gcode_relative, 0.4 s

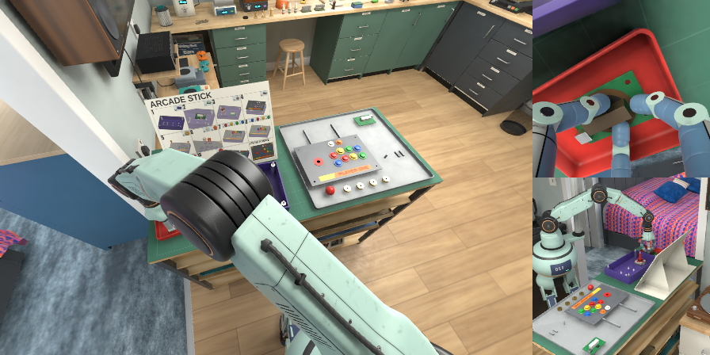R 273 566 22, 3 1 -100, -86 51 -2, 22, tips 0 -21 146, 16 9 145, -15 8 145. Base. Camera 43 219 673, 56 7 -83, 13 -99 0

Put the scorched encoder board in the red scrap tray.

G91 G1 X-0.4 Y0.1 Z20.5 A-0.1 B0.5 C0.0 S24.4
M100 (middle) -1.9 0.6 1.0
